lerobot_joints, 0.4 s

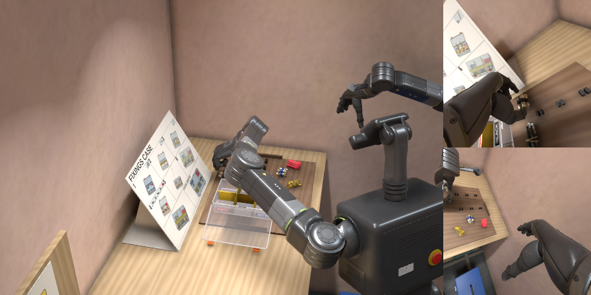R joints 136 46 -83 106 -91 95 -121, 501 -182 275, 0 0 -100, 100 0 0, 96, tips 15 -12 123, 21 106 124, 4 106 125, -13 107 122, -28 104 102. L joints 117 15 -114 59 73 -85 99, 708 198 51, 2 3 -100, -59 -81 -3, 26, tips 15 -18 124, 16 -75 125, 6 -44 74, -10 -40 66, -21 -40 59. Torso joints 149. Camera -765 920 1221, 75 -36 -55, -44 -90 -1
{"right_j1.pos": 136.1, "right_j2.pos": 46.1, "right_j3.pos": -83.4, "right_j4.pos": 105.7, "right_j5.pos": -91.1, "right_j6.pos": 94.6, "right_j7.pos": -120.6, "right_grip.pos": 100, "right_thumb_x.pos": 15.0, "right_thumb_y.pos": -12.0, "right_thumb_z.pos": 123.1, "right_index_x.pos": 21.1, "right_index_y.pos": 105.6, "right_index_z.pos": 124.2, "right_middle_x.pos": 4.0, "right_middle_y.pos": 106.3, "right_middle_z.pos": 125.3, "right_ring_x.pos": -12.5, "right_ring_y.pos": 106.7, "right_ring_z.pos": 121.6, "right_little_x.pos": -28.1, "right_little_y.pos": 104.4, "right_little_z.pos": 102.2, "left_j1.pos": 116.8, "left_j2.pos": 15.4, "left_j3.pos": -113.7, "left_j4.pos": 59.4, "left_j5.pos": 73.1, "left_j6.pos": -84.8, "left_j7.pos": 98.5, "left_grip.pos": 27, "left_thumb_x.pos": 15.0, "left_thumb_y.pos": -18.2, "left_thumb_z.pos": 124.1, "left_index_x.pos": 15.6, "left_index_y.pos": -75.3, "left_index_z.pos": 125.3, "left_middle_x.pos": 5.7, "left_middle_y.pos": -43.6, "left_middle_z.pos": 73.9, "left_ring_x.pos": -9.7, "left_ring_y.pos": -39.8, "left_ring_z.pos": 65.8, "left_little_x.pos": -21.3, "left_little_y.pos": -39.5, "left_little_z.pos": 59.4, "t1.pos": 148.6}

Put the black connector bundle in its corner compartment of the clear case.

{"right_j1.pos": 135.8, "right_j2.pos": 46.2, "right_j3.pos": -83.6, "right_j4.pos": 105.8, "right_j5.pos": -91.3, "right_j6.pos": 94.3, "right_j7.pos": -120.5, "right_grip.pos": 100, "right_thumb_x.pos": 14.9, "right_thumb_y.pos": -12.0, "right_thumb_z.pos": 123.1, "right_index_x.pos": 21.1, "right_index_y.pos": 105.6, "right_index_z.pos": 124.3, "right_middle_x.pos": 3.9, "right_middle_y.pos": 106.3, "right_middle_z.pos": 125.3, "right_ring_x.pos": -12.6, "right_ring_y.pos": 106.7, "right_ring_z.pos": 121.6, "right_little_x.pos": -28.2, "right_little_y.pos": 104.3, "right_little_z.pos": 102.2, "left_j1.pos": 116.7, "left_j2.pos": 15.1, "left_j3.pos": -115.2, "left_j4.pos": 59.2, "left_j5.pos": 73.9, "left_j6.pos": -83.6, "left_j7.pos": 99.0, "left_grip.pos": 25, "left_thumb_x.pos": 15.0, "left_thumb_y.pos": -20.2, "left_thumb_z.pos": 124.1, "left_index_x.pos": 14.6, "left_index_y.pos": -73.3, "left_index_z.pos": 125.3, "left_middle_x.pos": 6.3, "left_middle_y.pos": -43.6, "left_middle_z.pos": 73.2, "left_ring_x.pos": -9.8, "left_ring_y.pos": -40.2, "left_ring_z.pos": 65.1, "left_little_x.pos": -21.2, "left_little_y.pos": -39.6, "left_little_z.pos": 59.5, "t1.pos": 150.2}
